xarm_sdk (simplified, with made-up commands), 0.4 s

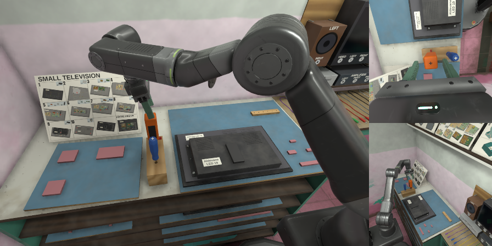R 509 492 257, 0 -20 -98, -100 0 0, 62. Base. Camera -12 459 637, 74 -12 -66, -16 -99 0
arm.set_servo_cartesian([508.9, 491.9, 256.7, -179.8, -11.8, -89.8])
arm.set_gripper_position(479)
base.move(0.0, 0.0, 0.0)

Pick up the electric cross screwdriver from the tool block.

arm.set_servo_cartesian([509.2, 491.9, 229.3, -179.9, -11.8, -89.8])
base.move(0.1, 0.1, 0.0)
